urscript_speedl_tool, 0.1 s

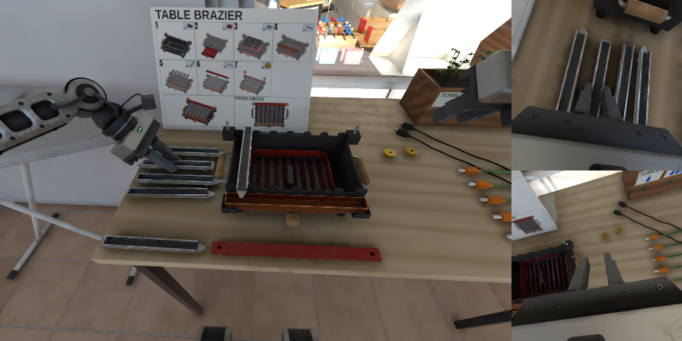R 308 198 289, 3 82 57, 100 0 -4, 28. L -201 389 364, 57 82 -3, -4 0 -100, 20. Base. Head 1 49. Camera 408, 0 75 66, 100 0 0

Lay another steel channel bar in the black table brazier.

speedl(in_tool([0.000, 0.000, 0.000, 0.00, 0.00, 0.00]), a=5) # right
rq_move(191) # right
speedl(in_tool([0.061, -0.006, -0.078, 0.17, -0.01, -0.27]), a=5) # left
rq_move(255) # left
set_base([0.000, 0.000, 0.00])
set_head([0.00, 0.00])
